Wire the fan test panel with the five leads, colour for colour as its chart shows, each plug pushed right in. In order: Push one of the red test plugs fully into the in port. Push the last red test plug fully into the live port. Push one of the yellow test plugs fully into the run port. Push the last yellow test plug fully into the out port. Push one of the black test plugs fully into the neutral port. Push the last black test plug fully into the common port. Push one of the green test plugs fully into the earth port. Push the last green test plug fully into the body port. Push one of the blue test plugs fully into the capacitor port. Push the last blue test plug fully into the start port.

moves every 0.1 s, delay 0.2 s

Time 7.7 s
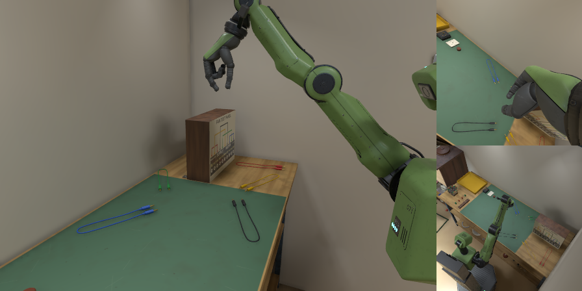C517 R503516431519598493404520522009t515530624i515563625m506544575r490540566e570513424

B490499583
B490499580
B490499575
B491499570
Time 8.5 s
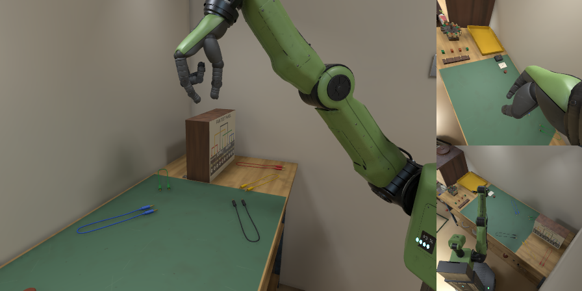C517 R497516373520598501404520482009t515530624i515563625m506544575r490540566e561513394

B497500531
B497500522
B498500513
R500500502e503496502
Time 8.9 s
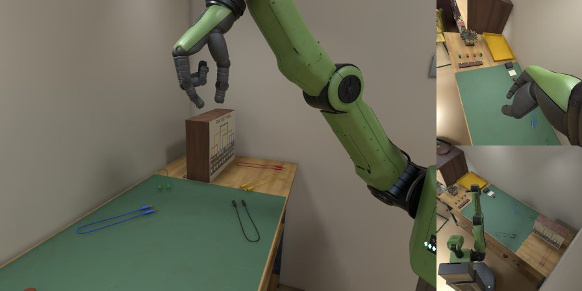C517 R499516357520598503406520472009t515530624i515563625m506544575r490540566e561513384

Re503496502
R499500501
hold
hold
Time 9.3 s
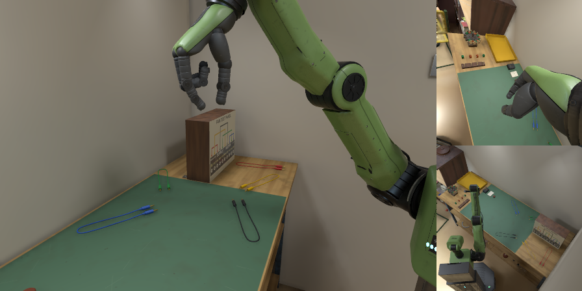C517 R499516356520598503407520470009t515530624i515563625m506544575r490540566e561512383

R494500510498501500500e493505505
R486501522497503501500e488508512
R478503536495505501500e484510520
R475504544494506501500
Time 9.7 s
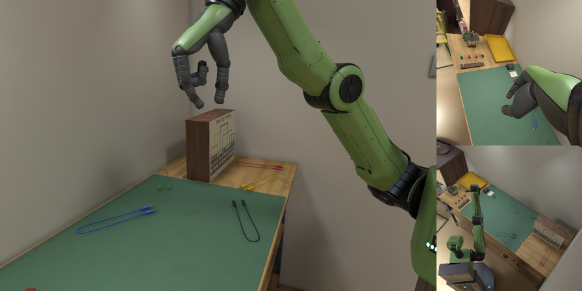C517 R498516358519598502406519471009t515530624i515563625m506544575r490540566e560513383

R476505548494507502500
R478506549495508502500
R479508550495508502500
R480510552496508502500
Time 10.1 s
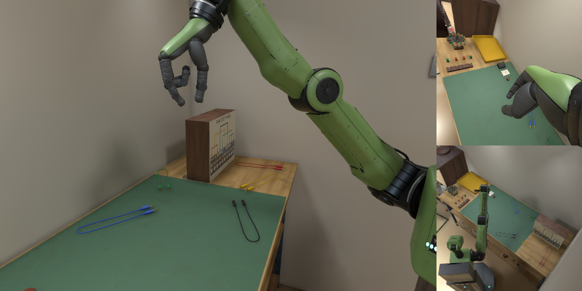C517 R488517376517598492404515478009t515530624i515563625m506544575r490540566e555516393

R484510554496508503500
R486511554497509503500
R487512553497509502500
R490513554497509502500
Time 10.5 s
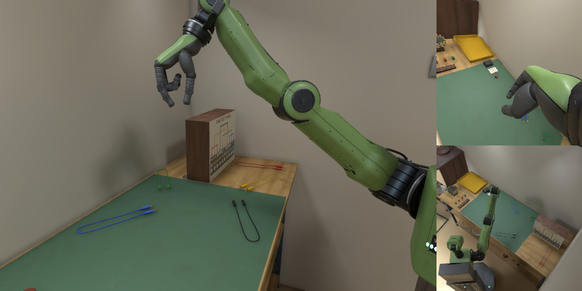C517 R481521397512598485401511489009t515530624i515563625m506544575r490540566e549523404

R494513555498509502500
R496514556499510503500
R498514556500510503500
R501515556500510502500
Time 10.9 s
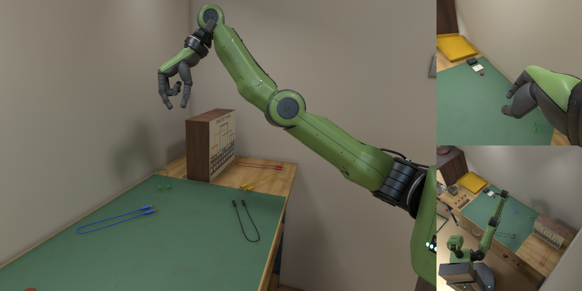C517 R477526419507598480400508502009t515530624i515563625m506544575r490540566e546529416

R504514556500510502500
R507514555501510502500
R509514554502510502500
R512514554502510502500
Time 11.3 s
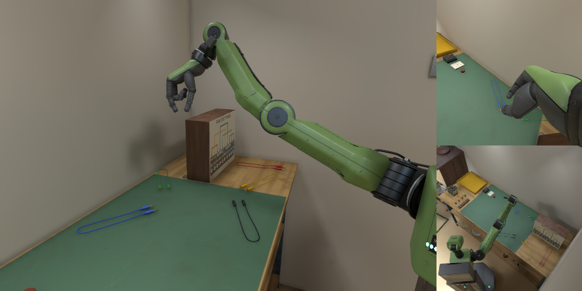C517 R477532443500598479401504516009t515530624i515563625m506544575r490540566e544537427

R515513553502510502500
R518512553503510502500
R520512551503510502500
R522511550503511501500
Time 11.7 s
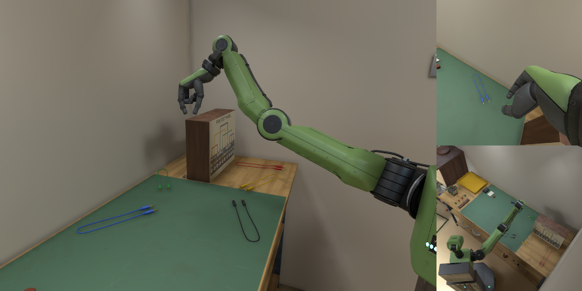C517 R482538465495598481405501530009t515530624i515563625m506544575r490540566e546544439

R525510549504511501500
R527509548505510501500
R529508546505510501500
R531507544506510501500
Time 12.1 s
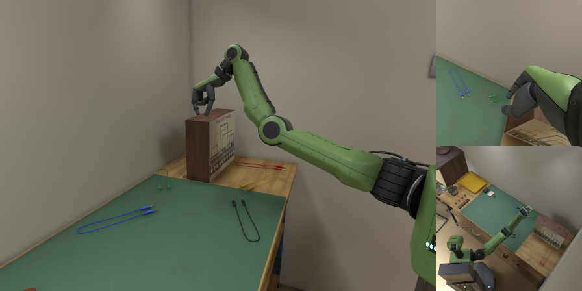C517 R492542486490599488410497544009t515530624i515563625m506544575r490540566e549551449

R534505542506511500500
R536504541506510500500
R537503539507510500500
R537506537506511498500
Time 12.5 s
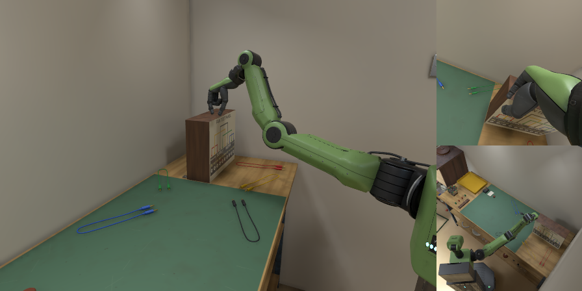C517 R505545504488599497418492557009t515530624i515563625m506544575r490540566e555557459

R531519533504513494500
R523533530500515489500
R512542523497515486500
R505545516495514486500
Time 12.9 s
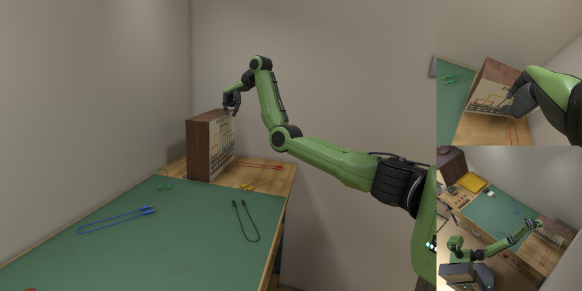C517 R519550519494600505428492569009t515530624i515563625m506544575r490540566e563562467

R504544512495513486500
R507543512496514487500
R511541513497514487500
R514539513498515487500
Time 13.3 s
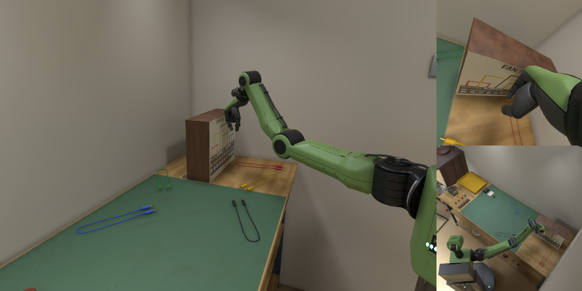C517 R523568526514599498443510582009t515530624i515563625m506544575r490540566e567568471

R517536513499515488500
R520534514500515488500
R523531514500515488500
R525529514501516489500
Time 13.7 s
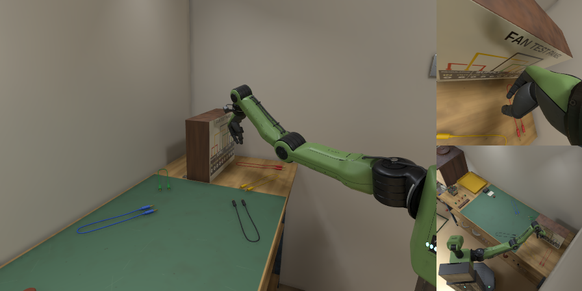C517 R530584531530595490465521591009t515530624i515563625m506544575r490540566e569572473

R527526514502516489500
R529524514503516489500
R531521515504516489500
R533517515505516489500
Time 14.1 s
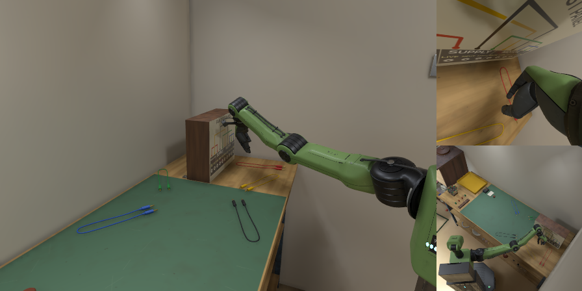C517 R541595537542589483490523597009t515530624i515563625m506544575r490540566e573574475

R534514514506515489500
R535511513507515489500
R536508513508515489500
R537504513508515489500
